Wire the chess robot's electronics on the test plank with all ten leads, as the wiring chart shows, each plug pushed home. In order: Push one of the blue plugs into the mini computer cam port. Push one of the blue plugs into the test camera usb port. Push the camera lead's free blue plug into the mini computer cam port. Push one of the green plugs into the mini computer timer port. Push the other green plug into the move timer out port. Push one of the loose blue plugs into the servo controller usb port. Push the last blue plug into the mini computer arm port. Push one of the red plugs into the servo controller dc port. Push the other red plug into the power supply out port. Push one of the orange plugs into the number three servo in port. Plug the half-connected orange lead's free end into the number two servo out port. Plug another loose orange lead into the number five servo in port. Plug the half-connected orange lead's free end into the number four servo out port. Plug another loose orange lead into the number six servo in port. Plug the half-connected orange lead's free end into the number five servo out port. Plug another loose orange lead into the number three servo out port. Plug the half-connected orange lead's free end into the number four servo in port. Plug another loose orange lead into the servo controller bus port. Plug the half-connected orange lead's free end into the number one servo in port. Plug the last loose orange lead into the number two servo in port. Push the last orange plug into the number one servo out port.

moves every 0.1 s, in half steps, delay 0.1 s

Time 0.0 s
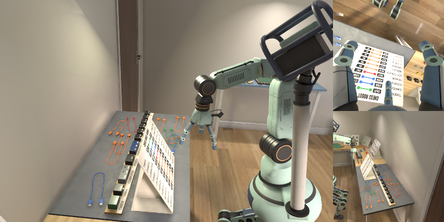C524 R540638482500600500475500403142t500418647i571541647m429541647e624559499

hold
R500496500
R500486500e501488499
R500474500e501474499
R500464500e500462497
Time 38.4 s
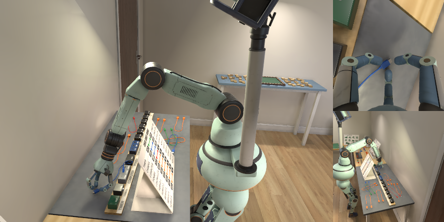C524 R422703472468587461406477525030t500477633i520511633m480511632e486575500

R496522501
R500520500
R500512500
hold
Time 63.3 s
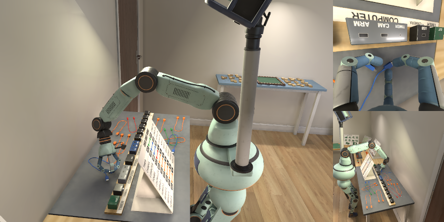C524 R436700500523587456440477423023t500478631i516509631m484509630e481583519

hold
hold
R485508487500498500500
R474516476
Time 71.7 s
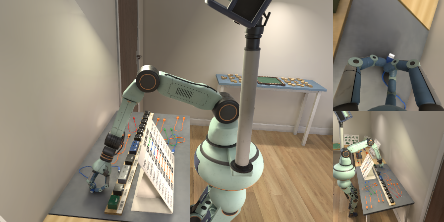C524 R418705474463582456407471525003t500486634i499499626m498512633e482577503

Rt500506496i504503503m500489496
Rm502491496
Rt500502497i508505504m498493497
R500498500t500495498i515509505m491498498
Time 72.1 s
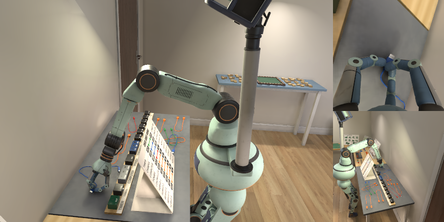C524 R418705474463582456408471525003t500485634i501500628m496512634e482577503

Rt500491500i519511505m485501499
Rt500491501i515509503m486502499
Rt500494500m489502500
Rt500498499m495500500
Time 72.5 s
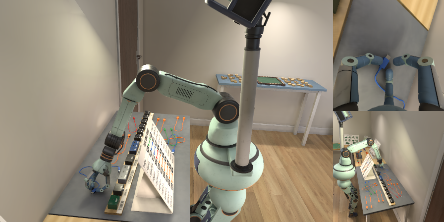C524 R418705474463582456408471525030t500476634i519511633m480512632e482577503

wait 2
R500498500
R500494500
R500488500
R500482500
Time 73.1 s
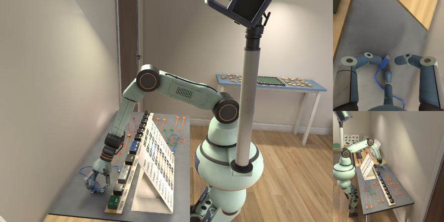C524 R418704474463582456408471525033t500476632i521512633m479512632e483576503

R500472500
R500466500
R500476500
hold
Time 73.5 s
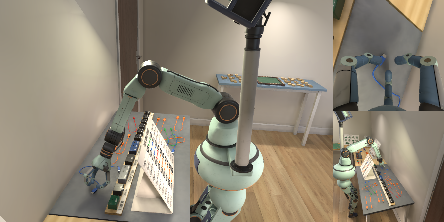C524 R418698474463582456408471525033t500476632i521512633m479512632e485571503

hold
hold
R502480500500498500500t500501500i499500500m501500500
R504460499501492498500
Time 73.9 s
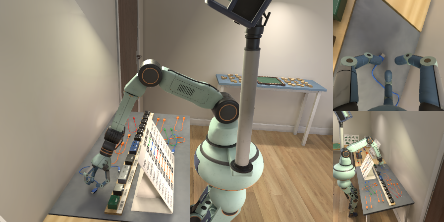C524 R418696473463582456407471524032t500476632i521512633m479512632e485570503

R514466499505474497500
R524486498507458494500
R529508499506450492500
R527524500506452492500
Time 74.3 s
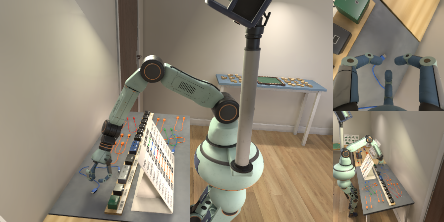C524 R423692473478585452404474497031t500476632i520512633m479512632e486568505

R516538500505468495500
R506542499501484498500
R504528499
R502510500
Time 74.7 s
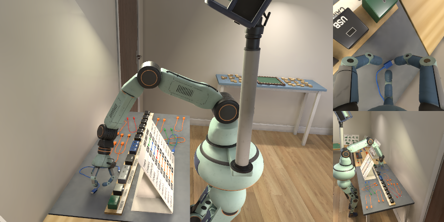C524 R426700473488587451405477482031t500476632i520512633m479512632e483575505

hold
hold
hold
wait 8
R479508497500506500500
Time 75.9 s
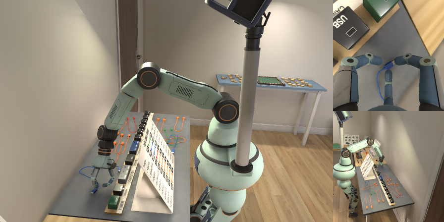C524 R426700473488586451405476482031t500476632i520512633m479512632e483575505

R462516495500510500500
R470524495500508500500
R485526497
R496524499
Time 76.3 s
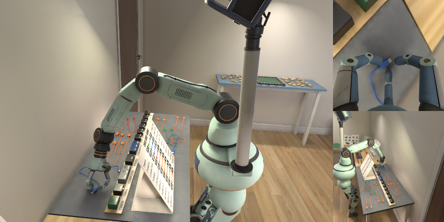C524 R420704472486587452404477487031t500476632i520512633m479512632e481581504

R498518500
R500512500
hold
R500502500
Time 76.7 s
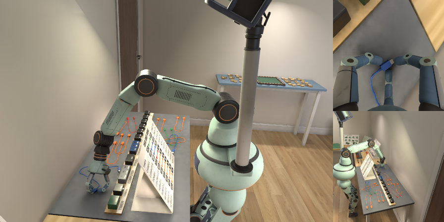C524 R420707472485586452404476487030t500477632i520512633m480512631e480583504

Rm499499502
Rt500505500i495497500m504497501
Rt500501500i499499499m500499500
R500504500t500503498i495497497m503498498
R500504500t500505497i493496495m506496496
Ri492495496m507495497
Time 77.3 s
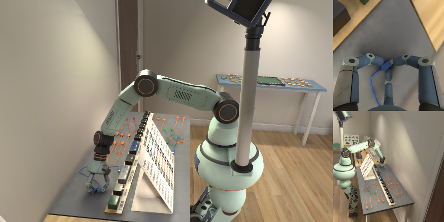C524 R420707472485587452404476487023t500480631i516510631m483510631e480583504

Rt500504499m505496498
R500502498i498498500m503497499
Rt500504499i499499500m503496498
Rt500503499i500500501m502496499
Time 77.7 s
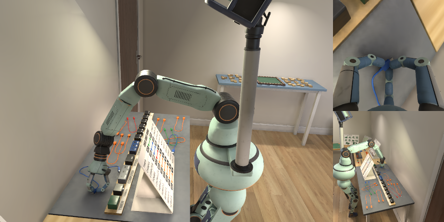C524 R420707472485586452404476487014t500482631i510505628m487510630e480583504

R500502500t500504499i499500500m503495498
Rt500504498
Rt500506498i497498499m505494497
Rm505493497
hold
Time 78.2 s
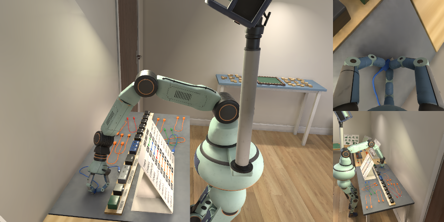C524 R420707472485586452404476487012t500483631i508504628m488510631e480583504

hold
R500474498501502496500t500506497i498499499m506492495
R502446500502506489500t500508495i496498497m508490493
R514442499502518475500t500508495i497499498m507490493
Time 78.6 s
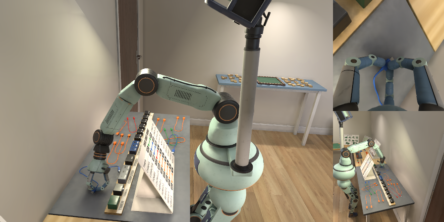C524 R420701472487587453403480489009t500483632i505503627m489510631e482579504

R524452498506528457500t500507496i499500500m505491495
R528464497510534448500t500508495m505489494
R533476498516536445500t500509494i499499499m506489493
R533480498519536444500m506488493
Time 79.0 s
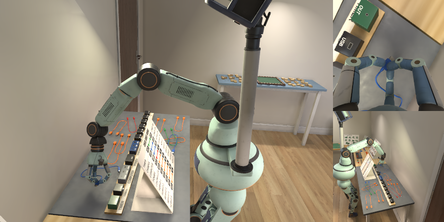C524 R427693472509591460402515513008t500484632i504502626m490511631e483575501

R530482497522536445500
R530482497528536446500
R528482497531534449500
R530484497535534450500m504487493
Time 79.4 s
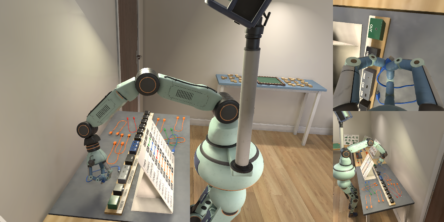C524 R435689472535589471422545543007t500484632i503502625m490511631e481582497

R530484497538534454500
R532482496541534455500
R534482496544532459500t500511495i498499500m509490493
R540490496546530460500
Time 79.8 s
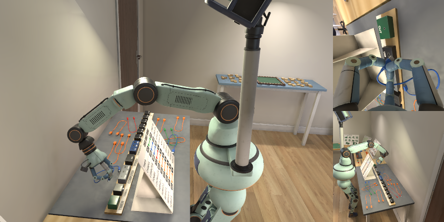C524 R442685472558580485453548574006t500484632i503501625m491511631e479591493

R544504496545528464500
R531528499532518478500t500511494i498499500m507487493
R512546499514508490500
R504536499t500508496i501501502m503489496
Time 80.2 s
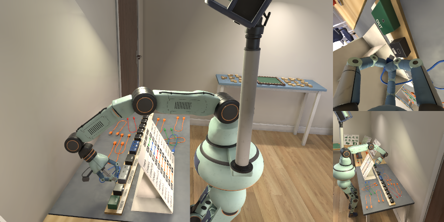C524 R449690471570571494472535589003t500486632i501500625m494513631e478601490

R500514500m503488495
Rt500509496i501501502m504488495
hold
hold
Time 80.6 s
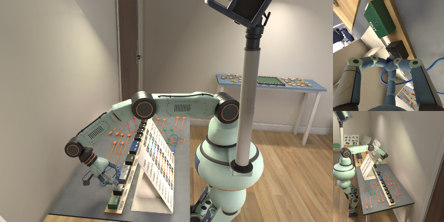C524 R449691471570571494473535589004t500486633i502501627m494513632e478603489

R492476500495498505500i499499501
R482456502491496514500
R466472504483492533500
R454504507475486549500t500510494i499499500m505487494
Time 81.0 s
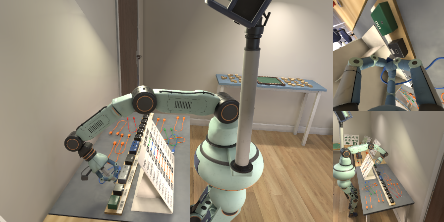C524 R445686472561578490465538586003t500486634i501500627m495513632e479593491

R452516507473484558500t500509494m504488495
R458516506475484559500t500511493m505488494
R466514504480484562500t500512492i498499498m506487493
R468512504484486563500t500513492i497498497m507486492
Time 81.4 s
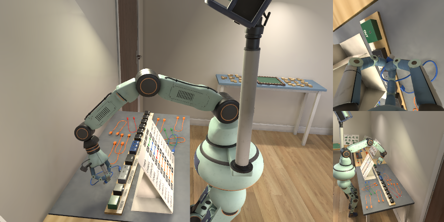C524 R434690472525595480440531573002t500486635i501500628m496512632e484575495

R468512504487486565500t500513491i496498496m508486491
R470514505490486562500
R475512506494488553500i497499498m506486492
R476512504498490544500t500513490
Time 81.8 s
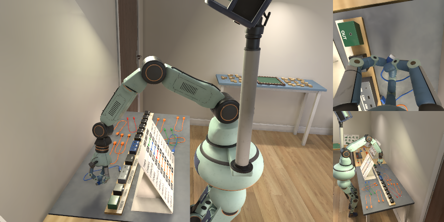C524 R427693473485595473424506565003t500487635i498498624m498512630e488565497

R480512503500492533500
R486510503500492525500
R486508501501494520500t500512492i501502502m503487495
R486508501502494518500t500509494i504504505m500489498
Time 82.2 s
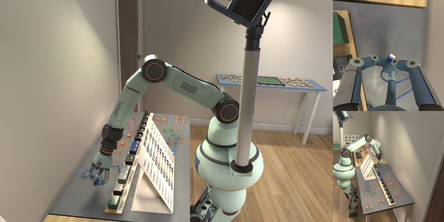C524 R422695474467590472421490561003t500487635i498497624m498512630e488565498

R485508499500494518500t500508494i505504505m498490498
R484510500500494518500
R484516502503494520500
R484524502503494520500m499490498
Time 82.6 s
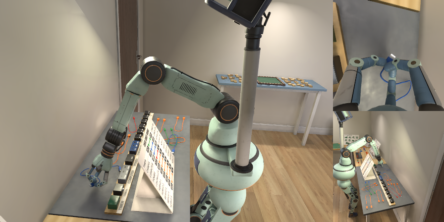C524 R419697474456585471421478557002t500486636i500499626m498512630e487568498

R488536503501496514500
R492542502502498510500
R498528500
R500510500
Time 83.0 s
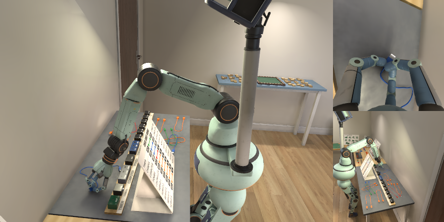C524 R417705474450582472422471555002t500486635i500499626m498512630e484575497

hold
hold
Rm500492498
Rt500503495i507505504m496494499
R500498500t500496497i515510506m489498501
